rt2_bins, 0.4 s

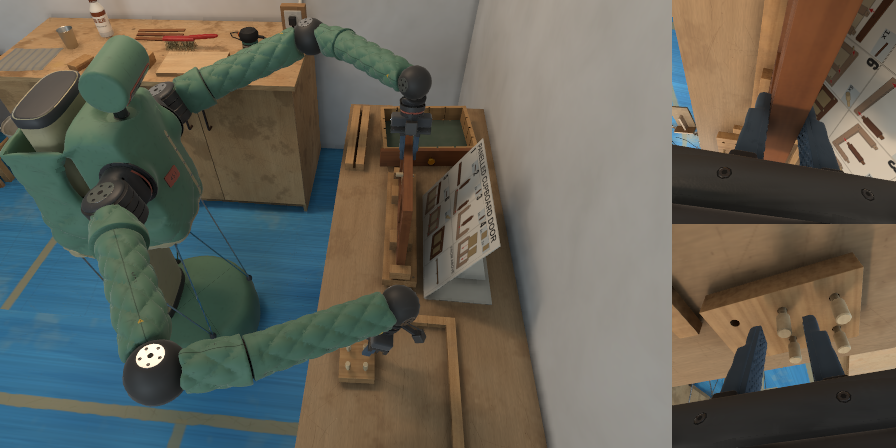R 754 -525 66, -31 2 -95, -8 -100 0, 34. L 875 -30 271, -2 -27 -96, 100 -8 0, 24. Base. Camera 721 -1030 1096, -4 66 -75, 100 3 -3

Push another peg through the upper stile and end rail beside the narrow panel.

0 128 128 121 128 128 128 177 128 128 128 128 128 128 255 128 128 128
